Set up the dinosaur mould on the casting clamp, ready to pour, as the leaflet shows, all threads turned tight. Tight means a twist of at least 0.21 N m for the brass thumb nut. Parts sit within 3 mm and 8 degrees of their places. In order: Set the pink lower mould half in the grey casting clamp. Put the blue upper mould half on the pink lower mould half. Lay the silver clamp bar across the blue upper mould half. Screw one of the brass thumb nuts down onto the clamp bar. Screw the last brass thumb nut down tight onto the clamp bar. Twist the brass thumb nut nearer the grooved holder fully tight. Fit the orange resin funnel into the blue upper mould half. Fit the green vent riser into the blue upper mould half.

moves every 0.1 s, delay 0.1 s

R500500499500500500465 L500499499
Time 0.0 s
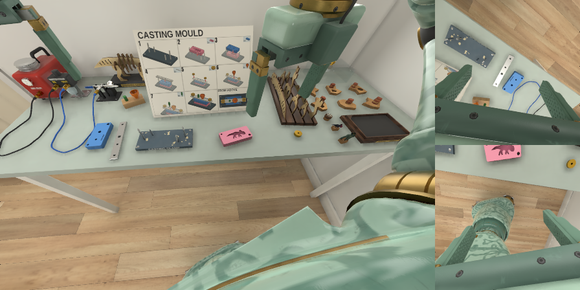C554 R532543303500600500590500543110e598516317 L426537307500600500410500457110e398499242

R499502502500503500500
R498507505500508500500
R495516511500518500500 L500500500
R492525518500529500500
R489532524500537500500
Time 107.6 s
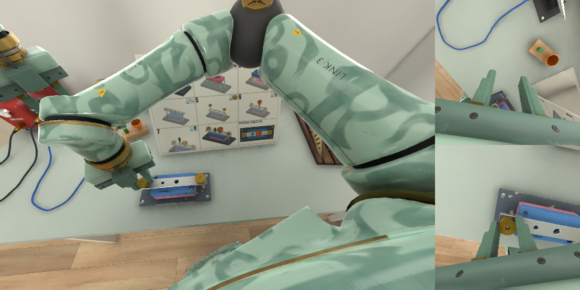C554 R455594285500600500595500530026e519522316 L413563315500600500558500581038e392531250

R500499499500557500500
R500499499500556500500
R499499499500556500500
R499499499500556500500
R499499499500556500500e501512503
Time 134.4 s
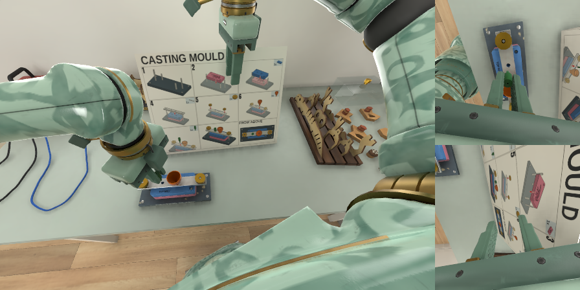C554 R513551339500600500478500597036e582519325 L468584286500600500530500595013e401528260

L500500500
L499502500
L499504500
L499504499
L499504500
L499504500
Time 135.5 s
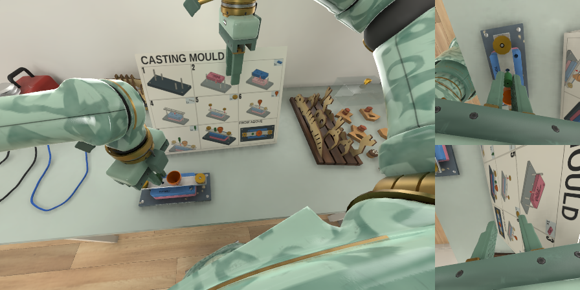C554 R513551339500600500478500597036e582519325 L467589286500600500530500595013e400531260

L500505499
L500505500
L500505500
L500505499
L500505499
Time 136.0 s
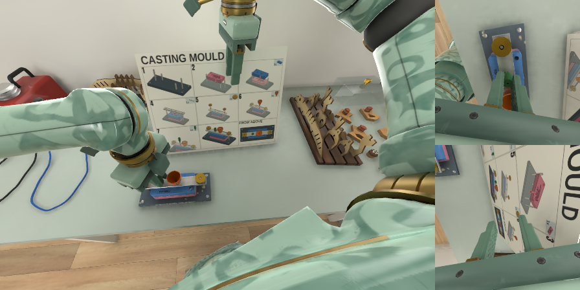C554 R513551339500600500478500597036e582519325 L467592286500600500530500595013e400534260

L500505500
L500505500
L501504499
hold
L500500500
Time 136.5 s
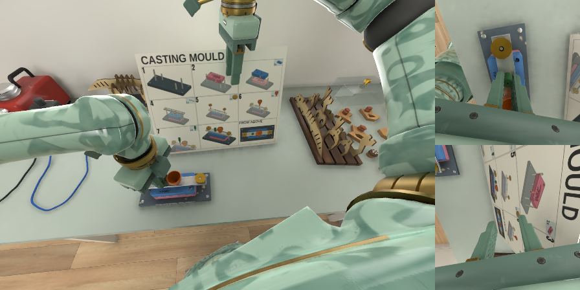C554 R513551339500600500478500597036e582519325 L467594286500600500530500595013e400535260

hold
hold
hold
hold
L500500500500500500511
hold
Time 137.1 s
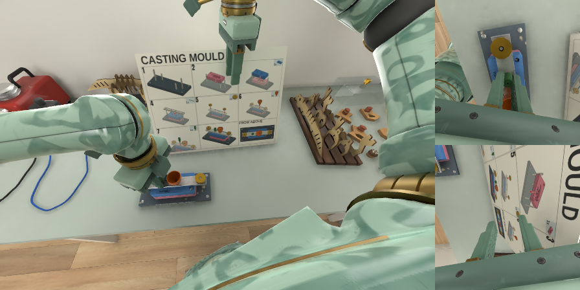C554 R513551339500600500478500597036e582519325 L467594286500600500530500595024e400535260

hold
L500499499
L500498499
L500492499
L500483498
L496469492
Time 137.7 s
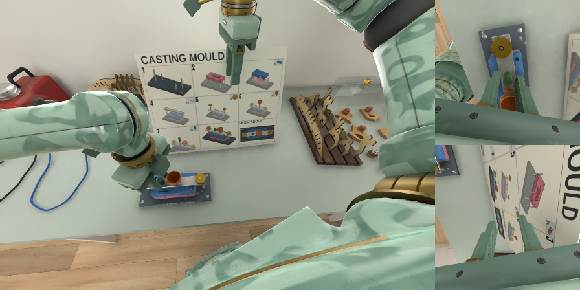C554 R513551339500600500478500597036e582519325 L467590286500600500530500595024e400532259

L492458484
L489453478
L489456476500500500540
L491467481500500501540
L494479488499500501540
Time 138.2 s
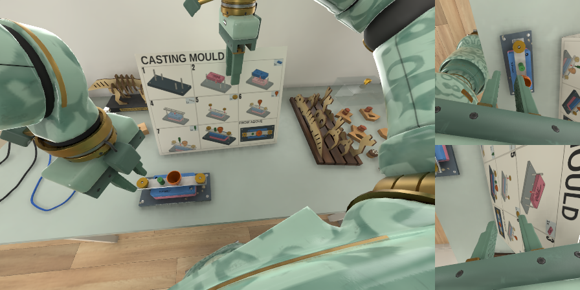C554 R513551339500600500478500597036e582519325 L462569276500600501530499595054e395515250

L498490495499500500540
hold
L500499499
hold
hold
hold
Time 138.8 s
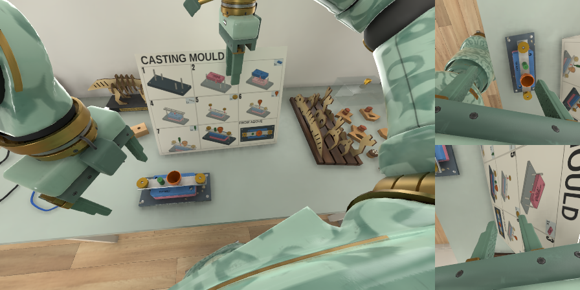C554 R513551339500600500478500597036e582519325 L462566275500600500530500595094e395513248

hold
hold
hold
hold
hold
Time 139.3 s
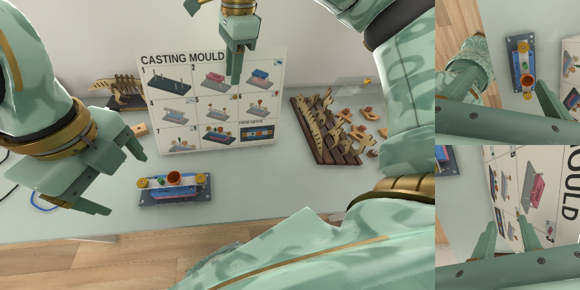C554 R513551339500600500478500597036e582519325 L462566275500600500530500595094e395513248

hold
hold
hold
hold
hold
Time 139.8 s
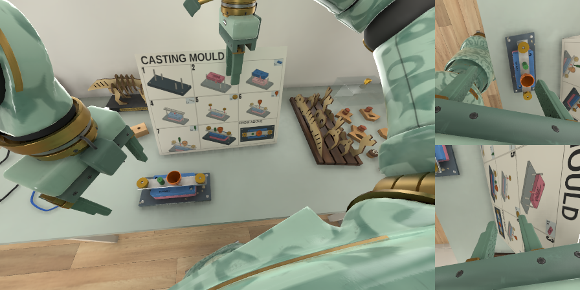C554 R513551339500600500478500597036e582519325 L462566275500600500530500595094e395513248

done
